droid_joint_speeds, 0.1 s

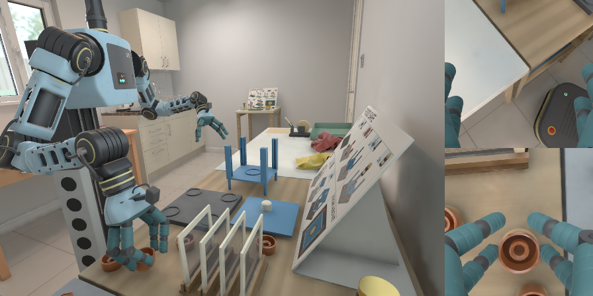R joints -27 18 38 116 29 -82 95, 311 -504 47, 29 -15 -95, -47 -88 -1, 19, tips 19 -20 129, 19 15 128, -19 28 131, -19 -27 131. L joints -9 40 -8 123 -112 68 -127, 404 145 131, 28 -65 -71, -89 -46 7, 112, tips 19 66 131, 19 -66 131, -19 -66 131, -19 66 131. Torso joints 771. Base. Camera 473 -875 349, -2 96 -26, 100 1 -6

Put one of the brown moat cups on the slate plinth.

[0.31, 0.06, -0.55, 0.17, -0.22, -0.20, 0.14, 0.83, 0.000, 0.000, 0.000, 0.000, 0.000, 0.000, 0.000, 0.000, 0.000, 0.000, 0.000, 0.000, 0.00, 0.00, 0.00, 0.00, 0.00, 0.00, 0.00, 0.00, 0.000, 0.000, 0.000, 0.000, 0.000, 0.000, 0.000, 0.000, 0.000, 0.000, 0.000, 0.000, 0.000, 0.000, 0.000, 0.00]
